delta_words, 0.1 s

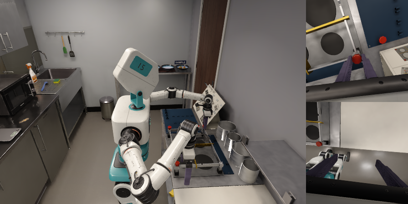R 153 736 653, 0 100 0, -2 0 -100, 128. L 433 936 1307, 0 100 0, 11 0 99, 31. Base. Camera 1046, 0 47 88, 100 1 0

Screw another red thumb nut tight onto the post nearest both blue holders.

R right 0 L right 0 ccw 12 open 15 B500500500
